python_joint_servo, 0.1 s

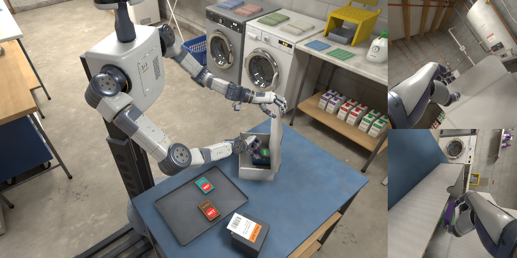R joints 51 9 -93 64 26 -9 -30, 591 123 872, 75 17 -64, -23 97 0, 31, tips 15 17 124, 15 80 125, 7 45 63, -10 42 56, -22 42 51. L joints 22 29 -37 110 -25 -56 60, 640 178 1094, 67 5 -74, -74 -7 -67, 32, tips 15 -23 124, 21 -70 125, 4 -70 125, -13 -71 122, -28 -73 109. Torso joints 861. Base. Camera 651 -788 1860, -30 67 -68, 93 36 -5
right.servo_j([0.885, 0.162, -1.619, 1.118, 0.447, -0.151, -0.518])
right.gripper.move(0.031)
right.move_thumb(0.015, 0.017, 0.124)
right.move_index(0.015, 0.080, 0.125)
right.move_middle(0.007, 0.045, 0.063)
right.move_ring(-0.010, 0.042, 0.056)
right.move_little(-0.022, 0.042, 0.051)
left.servo_j([0.388, 0.510, -0.647, 1.916, -0.436, -0.974, 1.051])
left.gripper.move(0.032)
left.move_thumb(0.015, -0.023, 0.124)
left.move_index(0.021, -0.070, 0.125)
left.move_middle(0.004, -0.070, 0.125)
left.move_ring(-0.013, -0.071, 0.122)
left.move_little(-0.028, -0.073, 0.109)
torso.move(0.861)
base.move(0.000, 0.000, 0.000)

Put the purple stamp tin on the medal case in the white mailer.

right.servo_j([0.876, 0.124, -1.644, 1.022, 0.455, -0.088, -0.520])
right.gripper.move(0.016)
right.move_thumb(0.017, 0.036, 0.121)
right.move_index(0.017, 0.063, 0.123)
left.servo_j([0.369, 0.501, -0.647, 1.896, -0.466, -0.949, 1.069])
left.move_index(0.021, -0.071, 0.125)
left.move_ring(-0.013, -0.070, 0.122)
